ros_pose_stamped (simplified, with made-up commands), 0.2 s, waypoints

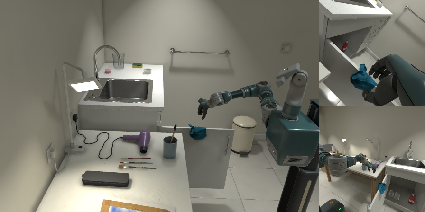R 369 -538 154, 13 -8 -99, 26 -96 11, 38, tips 15 20 124, 21 73 126, 4 73 126, -13 73 121, -28 76 109. Camera 688 1160 1016, -1 -90 -43, -100 0 4
pose: {position: {x: 0.3690, y: -0.5376, z: 0.1543}, orientation: {x: 0.988, y: 0.135, z: 0.058, w: 0.049}}
gripper: {position: 0.0379}
thumb: {thumb_x: 0.0151, thumb_y: 0.0204, thumb_z: 0.1242}
index: {index_x: 0.0209, index_y: 0.0734, index_z: 0.1255}
middle: {middle_x: 0.0037, middle_y: 0.0732, middle_z: 0.1255}
ring: {ring_x: -0.0126, ring_y: 0.0734, ring_z: 0.1214}
little: {little_x: -0.0277, little_y: 0.0758, little_z: 0.1089}

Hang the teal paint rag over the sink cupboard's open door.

pose: {position: {x: 0.3689, y: -0.5354, z: 0.1545}, orientation: {x: 0.988, y: 0.135, z: 0.058, w: 0.047}}
gripper: {position: 0.0380}
thumb: {thumb_x: 0.0151, thumb_y: 0.0205, thumb_z: 0.1242}
index: {index_x: 0.0206, index_y: 0.0729, index_z: 0.1254}
middle: {middle_x: 0.0035, middle_y: 0.0735, middle_z: 0.1250}
ring: {ring_x: -0.0126, ring_y: 0.0735, ring_z: 0.1214}
little: {little_x: -0.0276, little_y: 0.0759, little_z: 0.1089}
